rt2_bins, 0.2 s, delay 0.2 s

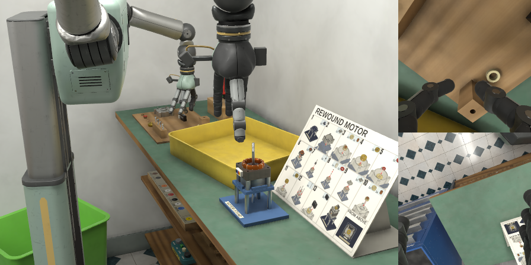R 362 -559 1229, 0 0 -100, 0 100 0, 126, tips 0 -75 145, 23 74 147, 0 74 147, -23 74 147. L 326 637 904, 0 -3 -100, 56 83 -3, 23, tips 0 21 145, 23 -99 132, 0 -19 146, -23 -100 131. Base. Camera 241 -1492 1528, 6 94 -32, 100 -7 -3

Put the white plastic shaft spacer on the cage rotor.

0 128 128 128 128 128 128 0 128 128 128 128 128 128 128 128 128 128 128 128 119 169 119 128 128 119 209 128 128 128 128 128 128 128 128 128 128 128 128 128 128 128
